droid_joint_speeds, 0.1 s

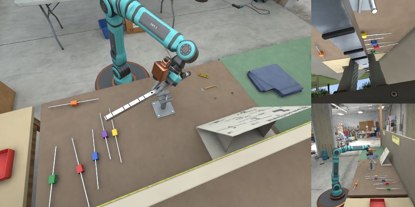R joints -19 4 92 -47 93 101, 692 39 219, 13 -73 -67, 99 16 1, 19. Camera 1066 -164 788, -46 25 -85, 44 90 3

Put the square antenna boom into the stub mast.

[-0.09, 0.23, -0.22, 0.17, 0.51, 0.53, 1.00]
